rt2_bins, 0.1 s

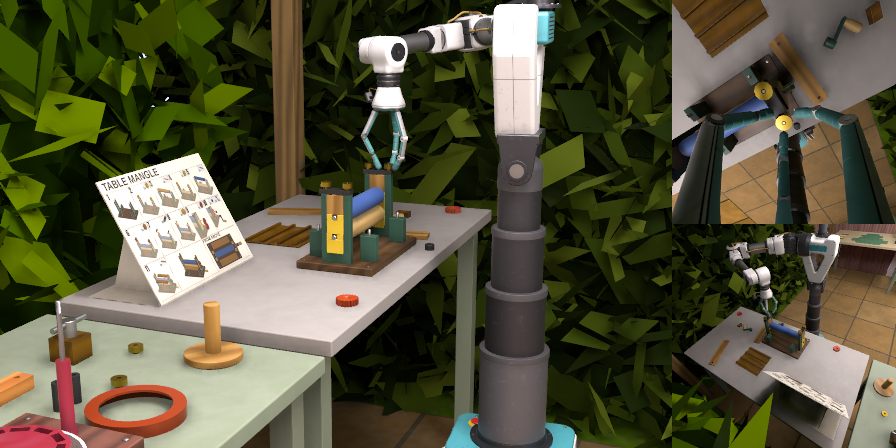R 369 -225 213, 0 0 -100, -91 -41 0, 36, tips 0 -24 200, 21 12 200, -22 12 199. Base. Camera -250 2086 634, 31 -92 -24, -95 -31 -1

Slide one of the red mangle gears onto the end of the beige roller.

0 128 129 134 128 128 128 198 128 126 128 129 129 128 126 129 128 128 128 128
